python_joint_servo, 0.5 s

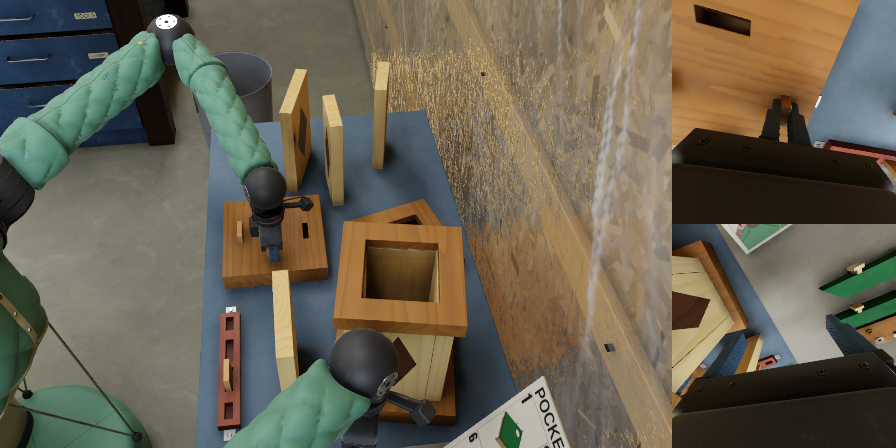R joints 103 36 -90 85 -80 98 -130, 872 -172 260, 0 0 -100, 0 -100 0, 110. L joints 110 65 -116 124 92 -79 -110, 625 332 60, 0 0 -100, 22 -97 0, 11. Torso joints 461. Camera 901 -590 1175, -10 67 -73, 99 12 -2
right.servo_j([1.804, 0.625, -1.574, 1.490, -1.397, 1.715, -2.264])
right.gripper.move(0.110)
left.servo_j([1.926, 1.143, -2.020, 2.169, 1.613, -1.382, -1.926])
left.gripper.move(0.011)
torso.move(0.461)

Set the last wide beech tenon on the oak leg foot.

right.servo_j([1.805, 0.627, -1.574, 1.493, -1.397, 1.714, -2.263])
left.servo_j([1.930, 1.145, -2.015, 2.170, 1.617, -1.388, -1.927])
left.gripper.move(0.028)
